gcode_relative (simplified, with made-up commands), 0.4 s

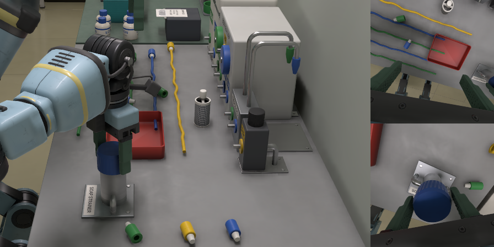R 351 -366 100, 1 0 -100, 51 -86 1, 68. L 428 -57 275, 0 0 -100, 0 -100 0, 110. Camera 295 -1369 721, 17 86 -48, 98 -17 3

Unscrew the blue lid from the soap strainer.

T1 G91 G1 X0.1 Y0.0 Z0.3 A0.3 B0.3 C-46.1 S67.9
